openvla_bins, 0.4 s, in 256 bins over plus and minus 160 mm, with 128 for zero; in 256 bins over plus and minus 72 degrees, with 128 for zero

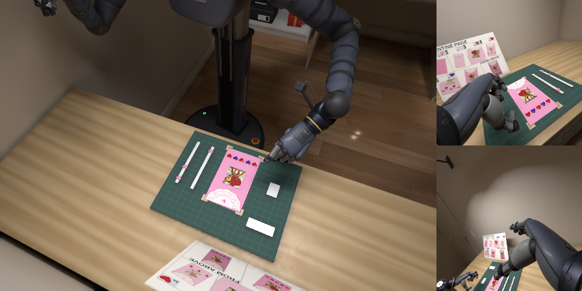R -340 -350 628, 82 57 1, -40 59 -70, 96, tips 15 -12 123, 21 106 124, 4 106 125, -13 107 122, -28 104 102. L 155 22 804, -46 42 78, 55 -55 63, 32, tips 16 -14 108, 16 -79 109, 6 -43 74, -10 -40 66, -21 -39 60. Camera 813, -4 -54 -84

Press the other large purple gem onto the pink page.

128 128 128 128 128 128 255 128 128 128 128 128 128 128 128 128 128 128 128 128 128 128 135 128 124 130 125 131 86 128 128 128 128 128 128 128 128 128 128 128 128 128 128 128
